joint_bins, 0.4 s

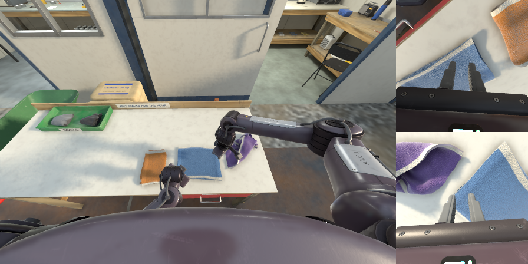R joints 69 31 -97 91 -72 -25 103, 455 -132 923, 9 -7 -99, -71 70 -11, 22. L joints -14 18 -46 117 51 -76 -40, 342 89 914, 31 -2 -95, 59 79 18, 22. Torso joints 893. Base. Head 0 54. Camera 127 0 1594, 58 0 -81, 0 -100 0

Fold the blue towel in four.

125 113 143 90 123 145 155 52 122 109 132 125 141 137 150 52 128 128 128 128 128 128
